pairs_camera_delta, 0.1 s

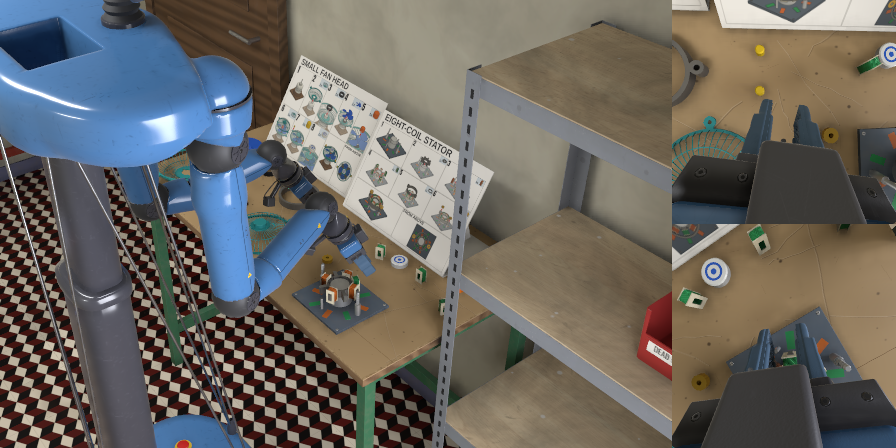R 74 102 2127, 48 62 62, 28 55 -78, 26. L -50 -51 2314, 49 54 68, 45 52 -73, 26. Base. Camera 1403, 0 -82 -57

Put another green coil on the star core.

R: position x=+35 y=-8 z=+14 rotation rx=-0.5 ry=-4.5 rz=-3.2 grip=+8 | L: position x=+1 y=+0 z=+0 | base forward=+0 left=+0 turn_left=+0.0
